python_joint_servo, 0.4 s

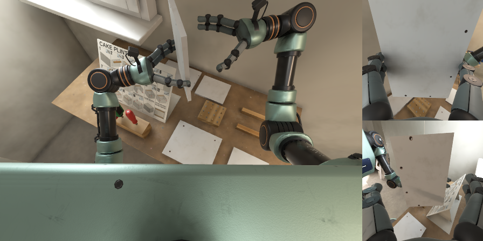R joints 33 11 98 105 -102 41, 475 -70 465, -22 97 -11, 98 22 0, 126, tips 0 -90 136, 12 88 137, -12 88 138. L joints 5 -2 118 88 -76 32, 461 5 412, 22 -97 12, -98 -22 0, 126, tips 0 82 142, 12 -80 143, -12 -80 143. Torso joints 765. Base. Camera 115 0 744, 42 0 -91, 1 -100 0
right.servo_j([0.575, 0.194, 1.717, 1.826, -1.782, 0.712])
right.gripper.move(0.126)
right.move_thumb(0.000, -0.090, 0.136)
right.move_index(0.012, 0.088, 0.137)
right.move_middle(-0.012, 0.088, 0.138)
left.servo_j([0.082, -0.030, 2.067, 1.528, -1.331, 0.566])
left.gripper.move(0.126)
left.move_thumb(0.000, 0.082, 0.142)
left.move_index(0.012, -0.080, 0.143)
left.move_middle(-0.012, -0.080, 0.143)
torso.move(0.765)
base.move(0.000, 0.000, 0.000)

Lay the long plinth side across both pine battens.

right.servo_j([0.574, 0.186, 1.720, 1.826, -1.776, 0.715])
right.move_thumb(0.000, -0.090, 0.137)
right.move_index(0.012, 0.088, 0.138)
right.move_middle(-0.012, 0.089, 0.138)
left.servo_j([0.083, -0.038, 2.061, 1.533, -1.335, 0.566])
left.move_thumb(0.000, 0.039, 0.151)
left.move_index(0.012, -0.046, 0.152)
left.move_middle(-0.012, -0.045, 0.152)
